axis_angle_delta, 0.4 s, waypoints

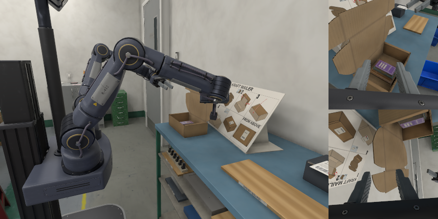R 626 -189 220, 43 81 -40, -88 47 -1, 42. L 564 186 236, 43 -81 -41, -88 -47 0, 42. Base. Camera 142 -891 406, 33 91 -26, 94 -34 0

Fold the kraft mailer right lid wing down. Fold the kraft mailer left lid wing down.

right position: 0.0 0.0 0.0; gripper: 4.3
left position: 0.0 0.0 0.0
base: -1.7 4.2 0.0
